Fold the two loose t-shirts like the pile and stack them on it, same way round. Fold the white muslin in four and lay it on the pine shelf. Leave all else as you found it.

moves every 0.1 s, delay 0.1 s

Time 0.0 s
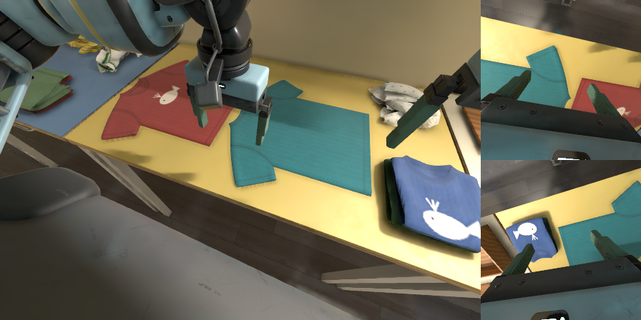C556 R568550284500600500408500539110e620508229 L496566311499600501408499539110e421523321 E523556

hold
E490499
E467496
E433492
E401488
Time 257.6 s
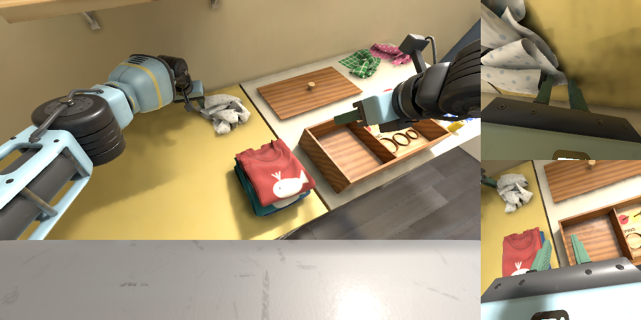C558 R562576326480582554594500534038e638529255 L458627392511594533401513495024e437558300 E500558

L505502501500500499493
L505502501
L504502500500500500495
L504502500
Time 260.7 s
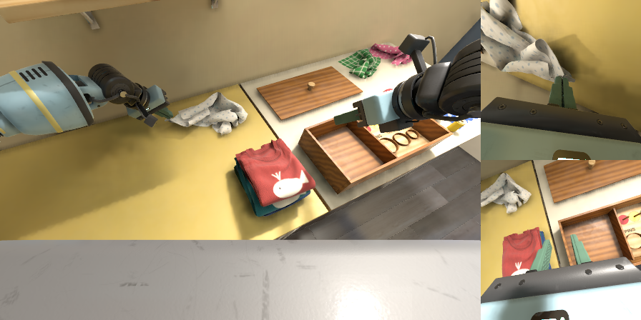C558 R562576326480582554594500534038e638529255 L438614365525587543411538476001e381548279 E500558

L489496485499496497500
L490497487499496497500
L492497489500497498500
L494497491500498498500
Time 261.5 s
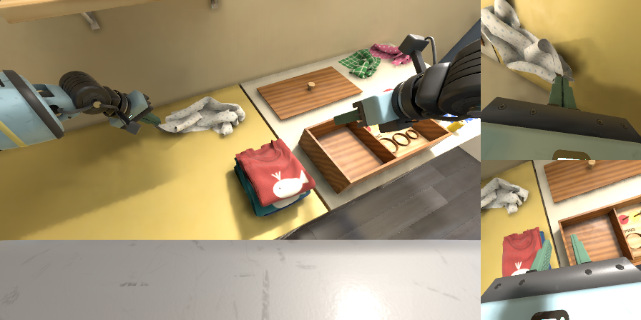C558 R562577326480582554594500534038e639529255 L432611356527586544415543469001e374547271 E500558

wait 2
B499501501
B499505503
B498509506
B497513508
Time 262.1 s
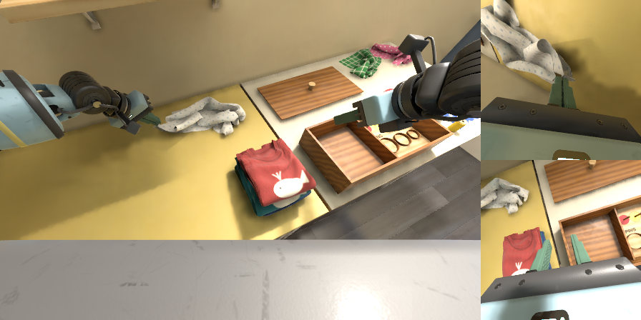C558 R562577326480582554594500534038e638529255 L432611356527586544415543469001e373547271 E500558

B496516510
B495519512
B494522514
B494525516
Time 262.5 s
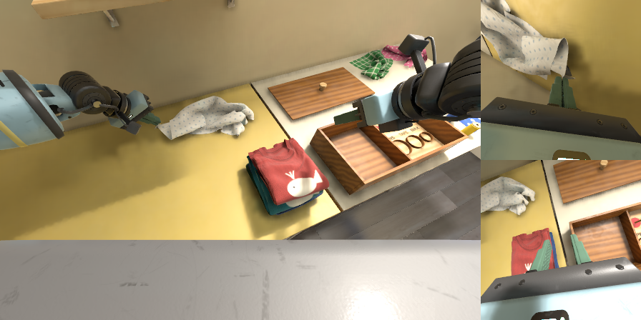C558 R562577326480582554594500534038e637529255 L432611356527586544415543469001e372547270 E500558

B493527518
B493530519
B492532520
B491534522
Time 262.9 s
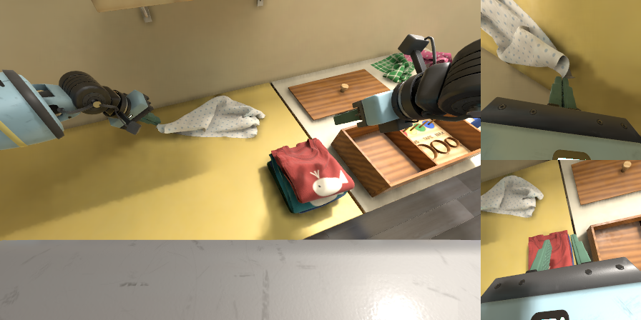C558 R562577326480582554594500534038e636529256 L432611356527586544415543469001e371547270 E500558

B491536523
B491537524
B490538524
B490538524
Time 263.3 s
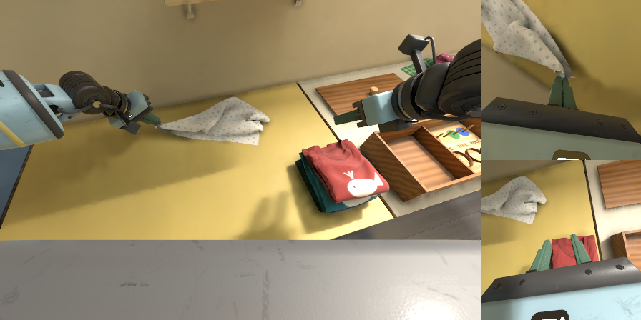C558 R562577326480582554594500534038e636529256 L432612356527586544415543469001e371547269 E500558

B490539524
B490539525
B490538525
B490537524
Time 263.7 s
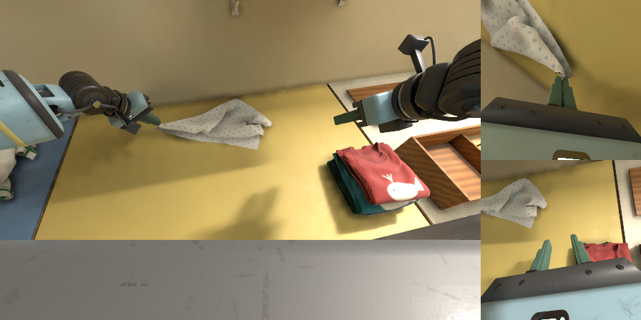C558 R562577326480582554594500534038e636529256 L432612356527586544415543469001e371547270 E500558

B490536523
B491535522
B492533521
B492531520
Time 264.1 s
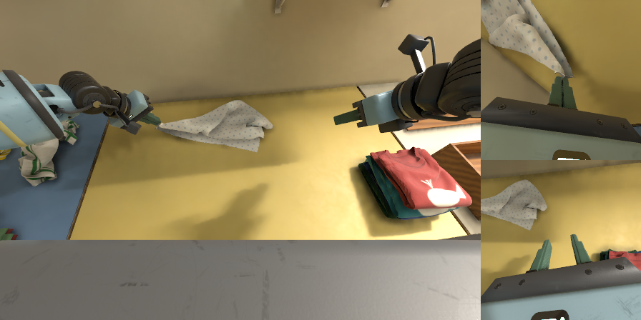C558 R562576326480582554594500534038e636529256 L432611356527586544415543469001e372547270 E500558

B493529519
B493526517
B494523515
B495521513
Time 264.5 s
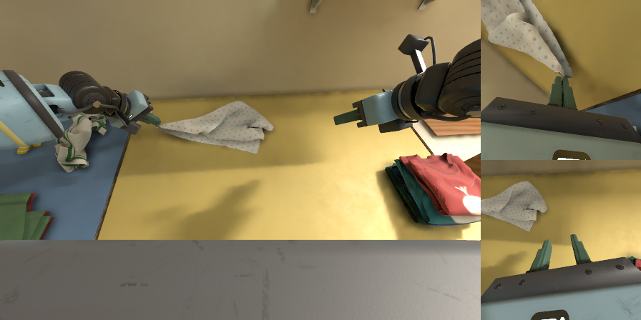C558 R562576326480582554594500534038e639529255 L432612356527586544415543469001e374547271 E500558

B496518511
B497514509
B497510507
L501500500 B498507504
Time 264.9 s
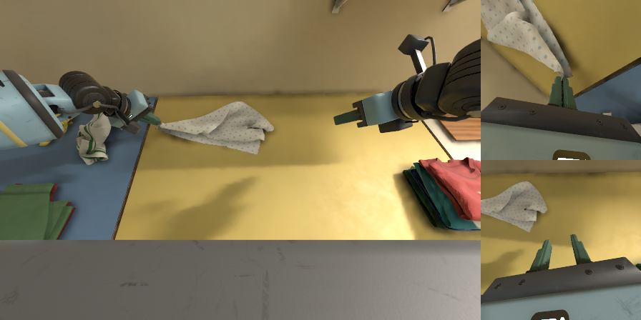C558 R562576326480582554594500534038e638529255 L432612356528586544415543469001e374547271 E500558

hold
hold
hold
hold
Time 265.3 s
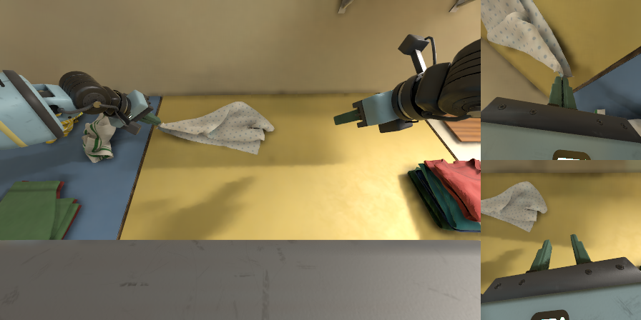C558 R562577326480582554594500534038e639529255 L432612356527586544415543469001e374547271 E500558

hold
R495503501499498499500
R490506502498496498500
R487509504497494497500
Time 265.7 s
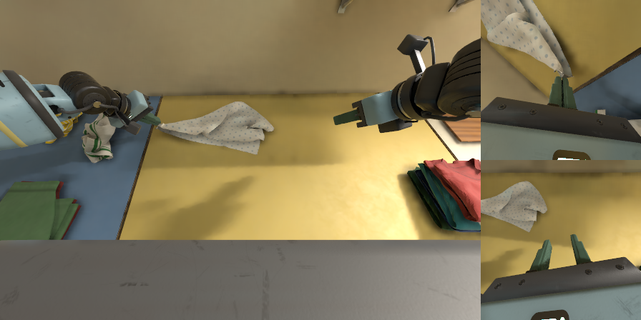C558 R561577326480583553593500536038e637529257 L432612356527586544415543469001e374547271 E500558

R485510505496493496500
R482511504496491496500
R479512505496490496500
R477514506495490495500
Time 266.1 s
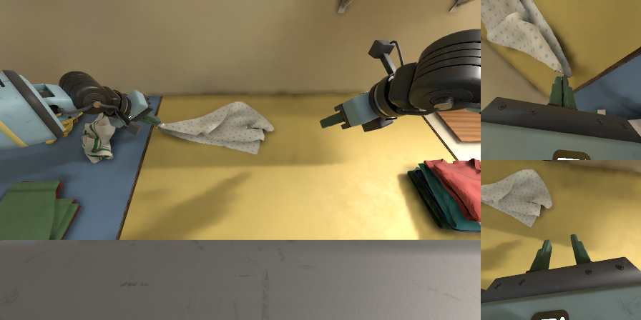C558 R555581328479586547589497545038e633528264 L432612356527586544415543469001e374547271 E500558

R476515506495489495500e478496526
R475516506494488495500e476495526
R474517507494488494497
R473518507494488494500
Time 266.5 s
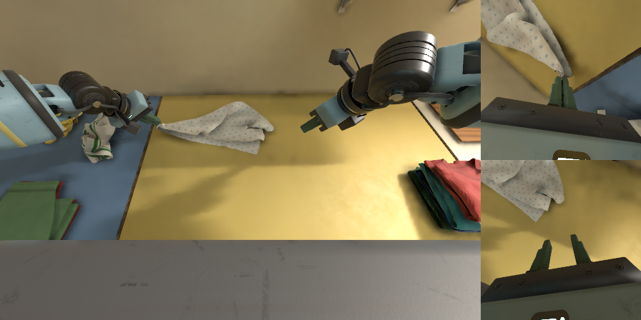C558 R545587331479591536580495559038e624527275 L432611356527586543415543469001e374547271 E500558

R473519507494487494500
R473519507494487494500
R473519507495487493500
R474520506495488493500
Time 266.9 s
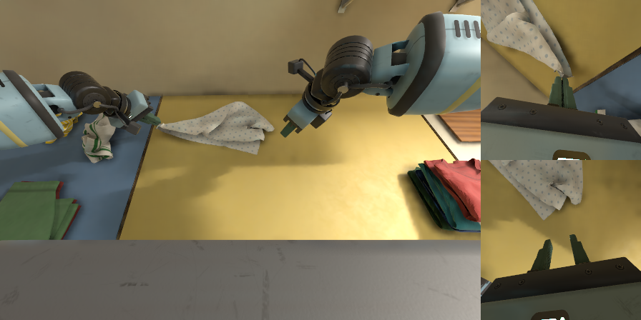C558 R531597334483596522565494576035e607529289 L432612356527586544415543469001e374547271 E500558

R476521506495488493500
R479522506495488494500
R481523506495489494500
R483523505496490493500
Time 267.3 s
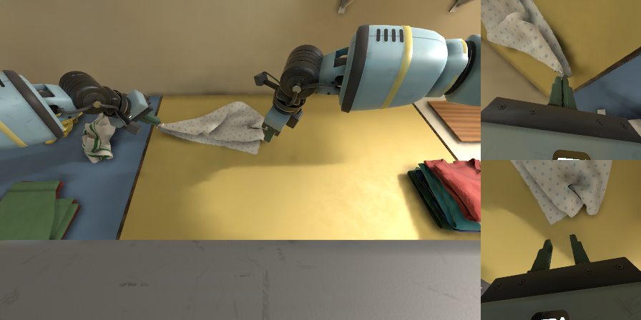C558 R522605337489599513551494586035e596533295 L432612356527586544415543469001e374547271 E500558

R485522504497491493500
R488520504498492495500
R490519504498493495500
R492516503499494496500
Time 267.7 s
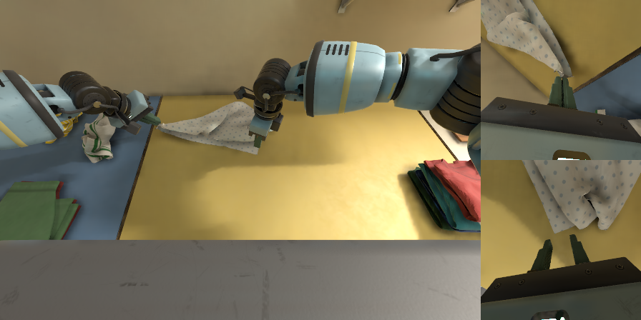C558 R515616339498600506537495593035e580539300 L432612356527586544415543469001e374547271 E500558

R493513503499495497500
R496507502
R498503500500499499500e494498501
R500500500
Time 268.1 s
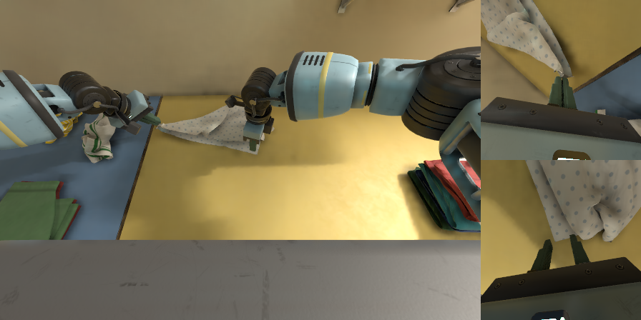C558 R513620340501600505532495595035e576542301 L432612356527586544415543469001e374547271 E500558

hold
hold
R500503500
R500506499
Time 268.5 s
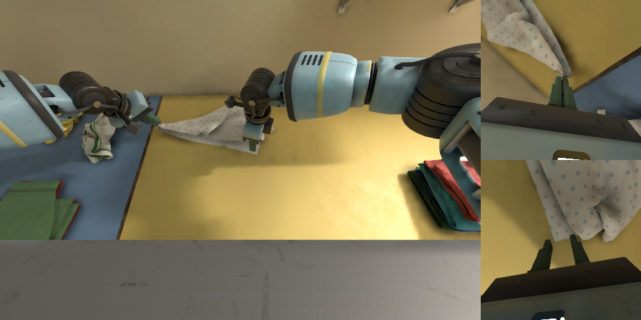C558 R513620340502600505531495595035e576541301 L432612356527586544415543469001e374547271 E500558

R500509499
R500510499
R500511499
R500511499
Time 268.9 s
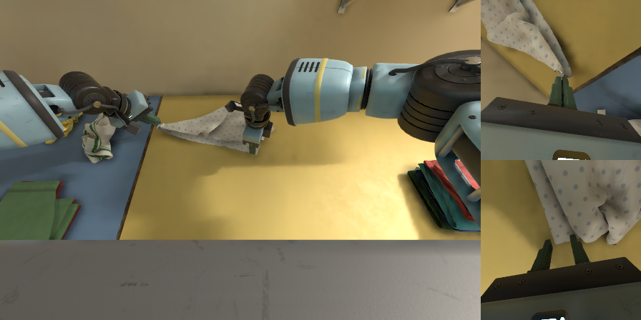C558 R513625339502600505531495595035e575543301 L432612356527586544415543469001e374547271 E500558

R500509499
R500507499
hold
R500501500
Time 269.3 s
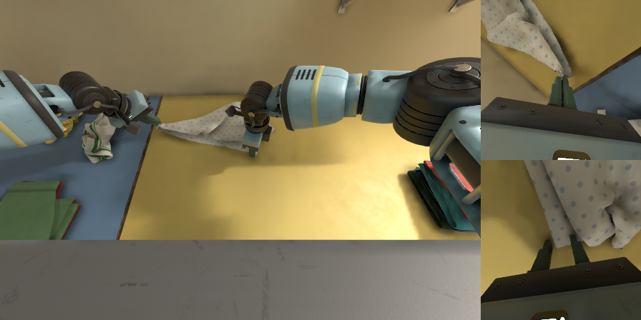C558 R512628339502600505531495595035e575545301 L432612356527586544415543469001e374547271 E500558

hold
hold
R500501500
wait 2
R501502501500500500494
R501502502500500500490
R501502503
R502502504500501500495
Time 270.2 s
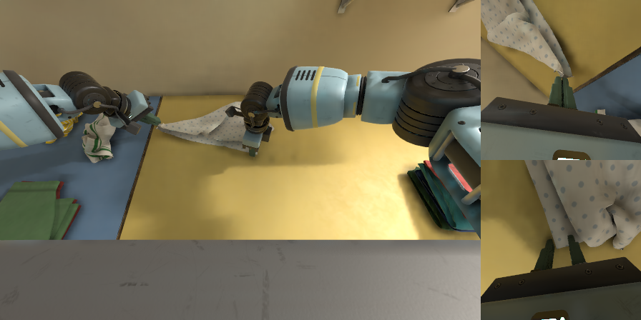C558 R512628339501600505531495595026e574546301 L432612356527586544415543469001e374547272 E500558

R502502504
R502501505501500499493
hold
R501501503500500500496
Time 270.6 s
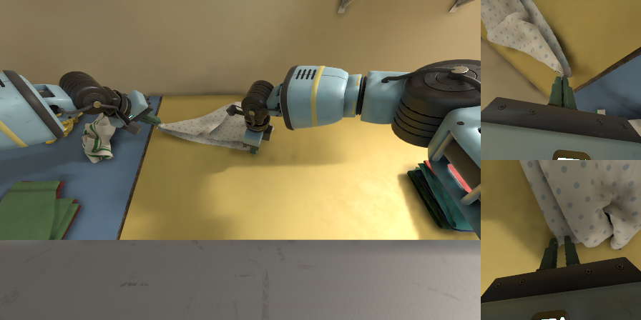C558 R513628340502600505532495595015e574546301 L432612356527586544415543469001e374547271 E500558

R501502504
R501502503500500500495
R501502502500500500495
R501502502
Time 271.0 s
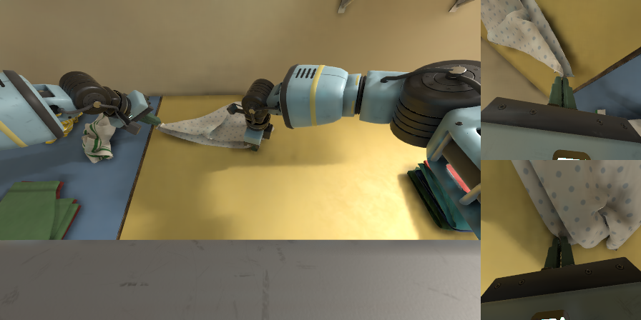C558 R513628342502600505532495595002e574546301 L432612356527586544415543469001e374547271 E500558

R501502501500500500495
R501502501
hold
hold
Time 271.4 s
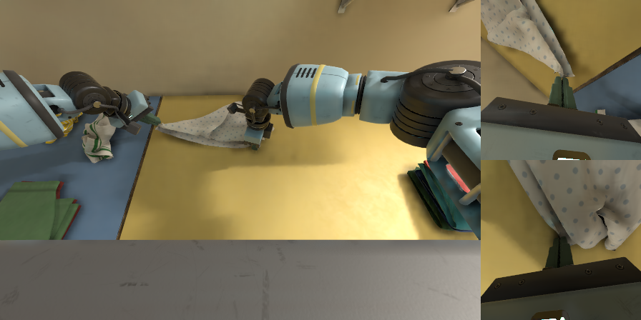C558 R514628343501600505532495595002e574546301 L432612356527586544415543469001e374547271 E500558

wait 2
R501497501 L501497500499498499500
R502492502501499500500 L502494500498497499500
R503487503502498500500 L503491501497496499500
R503484503502498501500 L504490500496496498500
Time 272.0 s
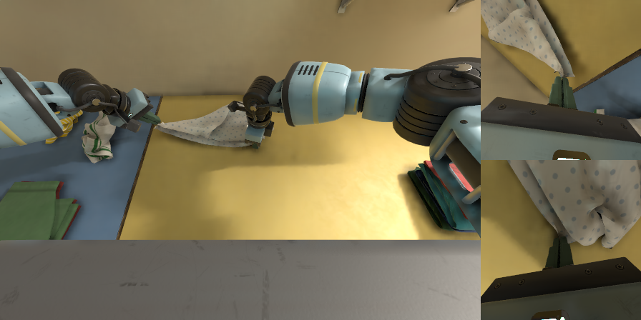C558 R515625343502600507530493595002e575544301 L433609356527587542417543465001e374546272 E500558

R503483503502498501500 L503490500496495498500
R504482503502497501500 L503490500495495498500
R505480504502497500500 L504488500495494498500
R505479504502497500500 L505486501495493498500
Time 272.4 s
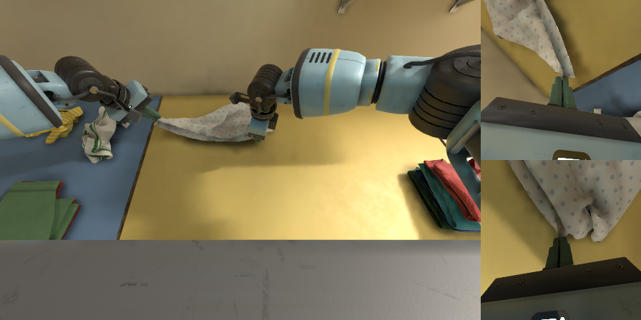C558 R516618344500600509527491596002e578541300 L434605356527588539421543457001e375545273 E500558

R505477504503497501500 L505486501495493498500
R506475505503497501500 L505485501495492497500
R506474506503496501500 L505483501495492497500
R506474507503496501500 L506482501495491497500
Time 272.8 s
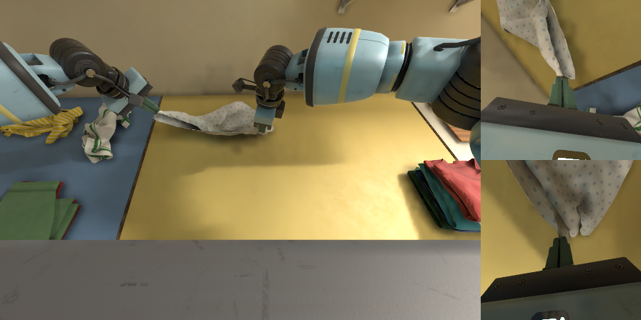C558 R518608346499599514523487597002e582535300 L436599357526590535428542445001e377543275 E500558

R506472507504496501500e509482496 L506481502496490497500
R507471507504496501500 L506480502496490497500
R507470508504496502500 L506480502496490497500
R507470509505496502500 L506479502496489496500
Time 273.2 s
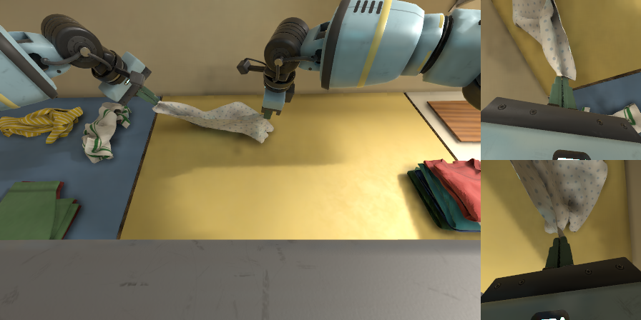C558 R521596349496598519517482597002e587528298 L439591358525591533439541433001e379539278 E500558

R508469510505496501500 L506478503497488496500
R507468510505496501500 L506477504497488497500
R507469510505496502500 L506478503497488497500
R508469510505495502500 L506478503498488497500e505486503
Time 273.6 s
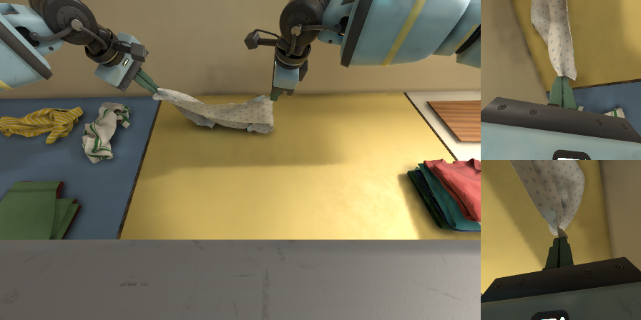C558 R524582354492596526512475596002e591523295 L441581359524591533454540421001e381536280 E500558

R508468510505495502500 L506477504499487497500
R507467510505496502500 L506475504498487497500
R507469510505497501500 L506476504498488497500
R507468511505497501500 L507472506499488497500
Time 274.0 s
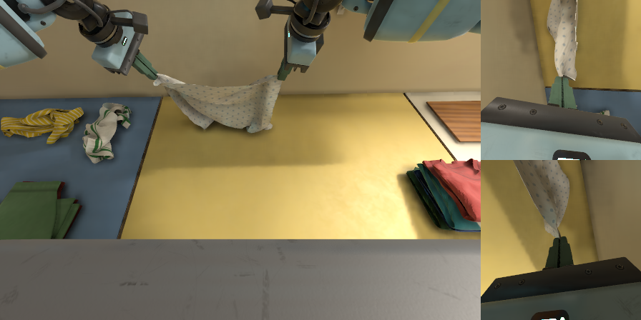C558 R528567359487593533506467594002e596518292 L444570361521591535474540412001e385530282 E500558

R506468510505497501500 L507471506500488497500
R506469510506497500500 L507468506501489497500
R506469509506498500500 L506467507501490497500
R505470509505499500500 L506467508502492498500
